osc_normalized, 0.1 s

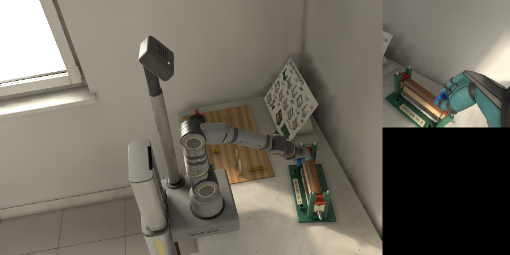R 455 32 1051, 5 34 -94, 99 -13 0, 13, tips 13 26 104, 18 51 104, 4 53 105. Base. Camera 15 -1019 2283, 2 74 -67, 98 -13 -12

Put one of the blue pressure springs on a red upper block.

[0.023, -0.047, -0.011, -0.001, 0.002, -0.107, 1.00, 0.000, 0.000, 0.000, 0.000, 0.000, 0.000, 0.000, 0.000, 0.000, 0.000, 0.000, 0.000]
